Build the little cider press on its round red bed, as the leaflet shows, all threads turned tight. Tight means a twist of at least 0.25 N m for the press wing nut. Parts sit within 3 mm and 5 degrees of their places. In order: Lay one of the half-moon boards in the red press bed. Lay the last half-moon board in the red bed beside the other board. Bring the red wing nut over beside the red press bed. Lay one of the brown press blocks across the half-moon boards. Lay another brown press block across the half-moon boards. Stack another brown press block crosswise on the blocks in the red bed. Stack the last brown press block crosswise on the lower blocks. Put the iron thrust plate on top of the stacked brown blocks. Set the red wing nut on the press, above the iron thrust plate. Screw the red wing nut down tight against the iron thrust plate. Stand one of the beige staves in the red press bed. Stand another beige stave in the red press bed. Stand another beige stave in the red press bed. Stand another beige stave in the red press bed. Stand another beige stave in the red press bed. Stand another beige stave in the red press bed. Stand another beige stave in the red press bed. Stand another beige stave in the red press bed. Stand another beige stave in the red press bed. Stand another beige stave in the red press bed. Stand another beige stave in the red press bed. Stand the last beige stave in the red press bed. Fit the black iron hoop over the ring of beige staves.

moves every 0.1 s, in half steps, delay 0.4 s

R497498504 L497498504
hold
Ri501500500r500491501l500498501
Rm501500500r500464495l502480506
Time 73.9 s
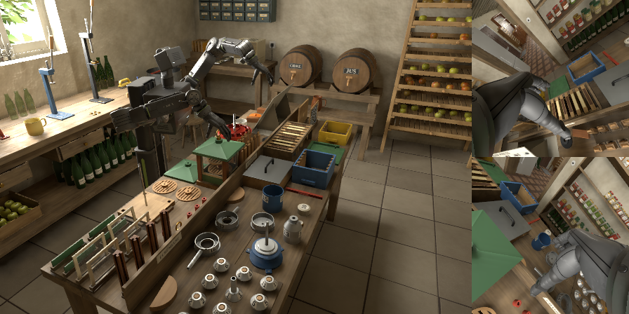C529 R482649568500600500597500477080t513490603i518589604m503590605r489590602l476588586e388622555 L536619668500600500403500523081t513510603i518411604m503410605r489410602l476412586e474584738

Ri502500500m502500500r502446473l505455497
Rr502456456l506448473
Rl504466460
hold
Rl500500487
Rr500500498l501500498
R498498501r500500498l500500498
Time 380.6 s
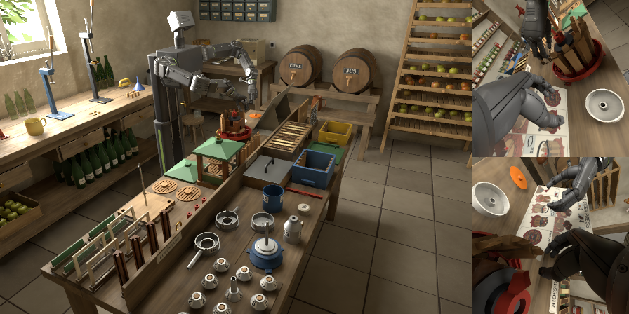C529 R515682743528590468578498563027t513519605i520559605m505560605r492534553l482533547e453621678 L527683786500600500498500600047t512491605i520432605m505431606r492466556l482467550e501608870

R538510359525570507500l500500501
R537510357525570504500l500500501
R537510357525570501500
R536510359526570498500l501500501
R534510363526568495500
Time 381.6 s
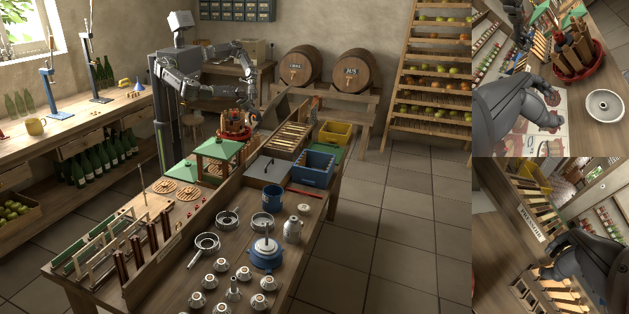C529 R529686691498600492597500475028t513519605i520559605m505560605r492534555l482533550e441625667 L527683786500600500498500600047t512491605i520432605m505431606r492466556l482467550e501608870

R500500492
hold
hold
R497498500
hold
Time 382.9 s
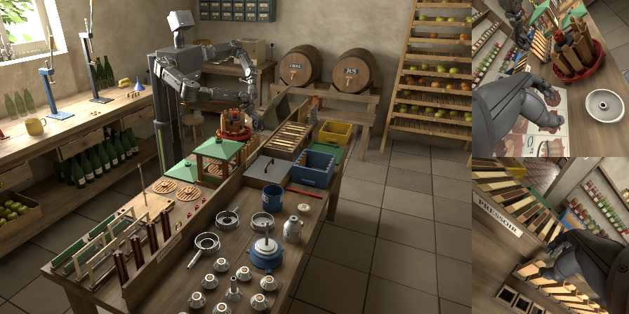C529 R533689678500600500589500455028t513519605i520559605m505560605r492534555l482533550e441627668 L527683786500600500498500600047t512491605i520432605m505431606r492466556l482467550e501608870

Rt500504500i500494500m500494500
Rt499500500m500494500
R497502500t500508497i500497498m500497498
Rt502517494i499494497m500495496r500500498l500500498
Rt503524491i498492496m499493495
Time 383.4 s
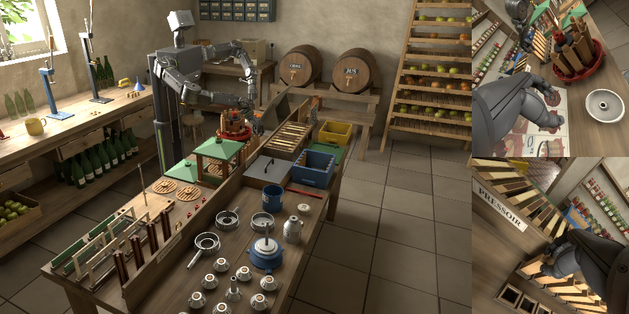C529 R533696678499600500589500455014t513525605i520552606m505552606r492534555l482533550e441631670 L527683786500600500498500600047t512491605i520432605m505431606r492466556l482467550e501608870

Rt502521493i498491497m499491496r500500497
Ri498490496l500500498
Rr500500498
Ri499489496r500500498l501500498
hold
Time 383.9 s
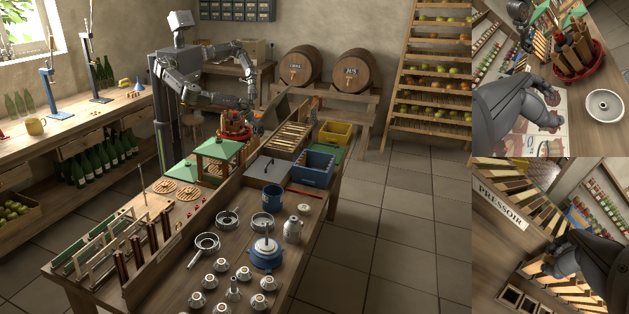C529 R533697678500600500589500455011t513527604i520550605m505551605r492534554l482533548e441631670 L527683786500600500498500600047t512491605i520432605m505431606r492466556l482467550e501608870

Rr500500498l500501498
hold
R497498500r500500498l500500498
R497492500
R497484500r499501498l500501499
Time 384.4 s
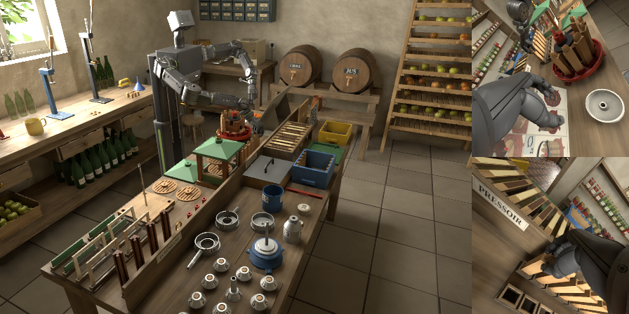C529 R533697678500600500589500455010t513527604i520550605m505551605r492534551l483533546e441631670 L527683786500600500498500600047t512491605i520432605m505431606r492466556l482467550e501608870

R496470504500498500500
R494458514500494500500
R490450536500486500500e496474487
R483448562500478500500e496472487
R478450591500468500500t503520492r500501499l500500499e499474490
R474454611500460500500e500478494
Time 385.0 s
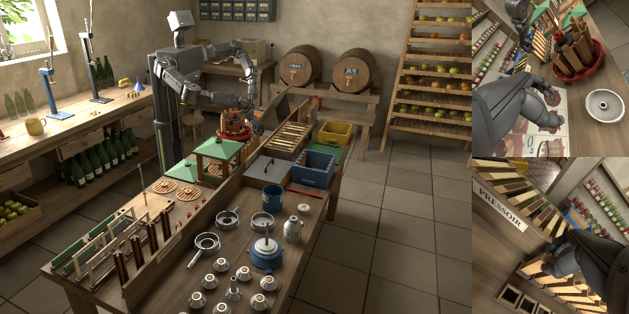C529 R533695679500600500589500455011t513527604i521550605m505551605r491535548l482535543e441631670 L527683786500600500498500600047t512491605i520432605m505431606r492466556l482467550e501608870

R471460622500454500500e504484499
R469468629500452500500e510488505
R469478635501452501500e516494512
R467486636501452501500e522500518
R467492639501452501500e527502524
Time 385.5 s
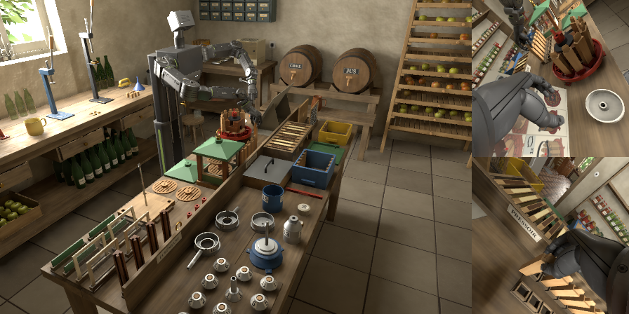C529 R530686693500600499596500472010t513527604i521550605m505551605r491535547l482535543e440626667 L527683786500600500498500600047t512491605i520432605m505431606r492466556l482467550e501608870

R467496639503452500500e531502528
R469496635503452500500
R471498625501456499500
R474498602500462500500
R478498577500472500500
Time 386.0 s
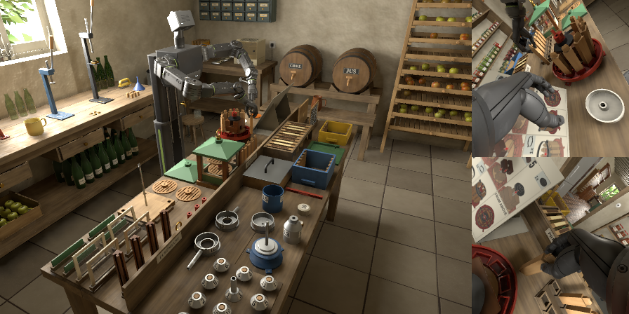C529 R524682719500600499600500503010t513527604i521550605m505551605r491536547l482535543e443625669 L527683786500600500498500600047t512491605i520432605m505431606r492466556l482467550e501608870

R485498546
hold
hold
hold
hold
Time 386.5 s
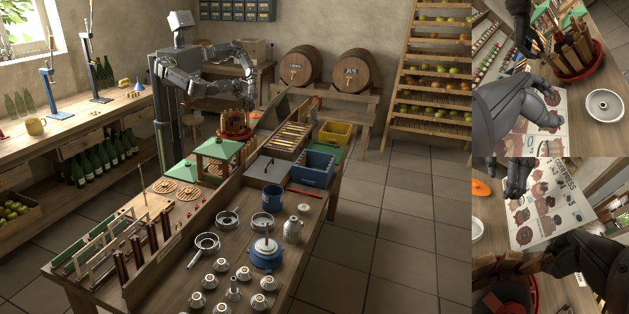C529 R520682740500600499596500529010t513527604i521550605m505551605r491536547l482535543e449625675 L527683786500600500498500600047t512491605i520432605m505431606r492466556l482467550e501608870

hold
R496500498
hold
R492502497
R490504495500502500500
R490504495
R492504497
hold
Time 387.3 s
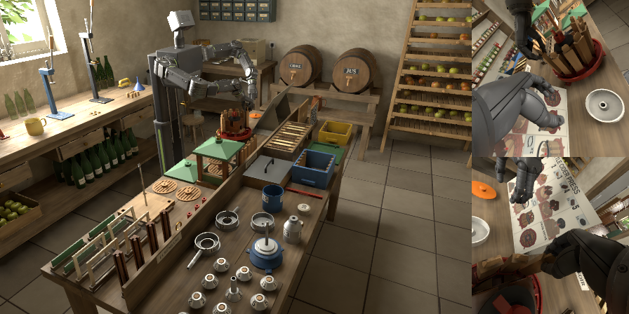C529 R519682742500600500595500531010t513527604i521550605m505551605r491536547l482535543e450626676 L527683786500600500498500600047t512491605i520432605m505431606r492466556l482467550e501608870

hold
hold
hold
hold
R496502498
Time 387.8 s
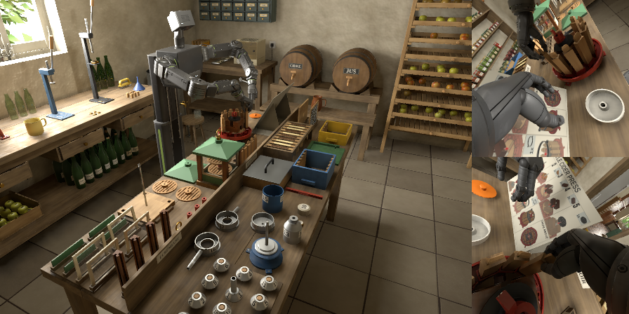C529 R518683741500600500595500530010t513527604i521550605m505551605r491536547l482535543e449626676 L527683786500600500498500600047t512491605i520432605m505431606r492466556l482467550e501608870

R496508498
R496514498
R497522497
R497526500
R497526500t503519493i497488496m500490495r500501500
R497520500
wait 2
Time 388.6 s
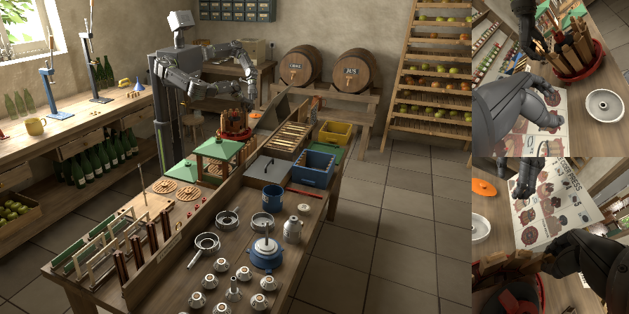C529 R518685741500600500595500530010t513527604i521550605m505551605r491536547l482535543e449627676 L527683786500600500498500600047t512491605i520432605m505431606r492466556l482467550e501608870

R497502500
hold
hold
Rt501510497i499494498m500496498
Rt501500500i500499500m500500501
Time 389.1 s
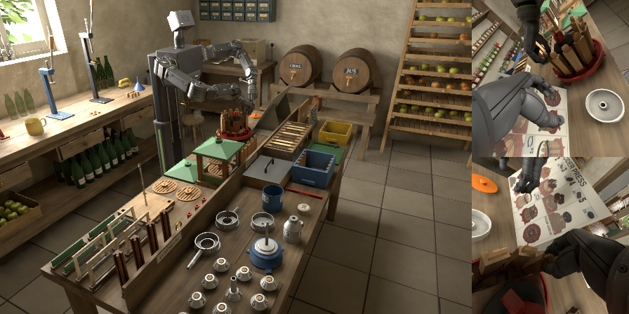C529 R518689741500600500595500530010t513527604i519550606m506550605r491536547l482535542e449630676 L527683786500600500498500600047t512491605i520432605m505431606r492466556l482467550e501608870

Rt500499500i500501500m500501500
R496498498500502500500t500499500i500502500m500502500
R497492500t500499500i500503500m500502500
R499480499t500498500i500503500m500503500
R502464493t500495500i500506500m500505500r500498502l500499503e505472493
R502454482500504500500t500498500i500503500m500503500r500499503
R506458456500514500500t499496500i500505500m500505500r500498506l501499505
R507470425500524500500l500499503
R512486391500532500500r500500503
R514498368500540500500t500499500r500500502l500500501
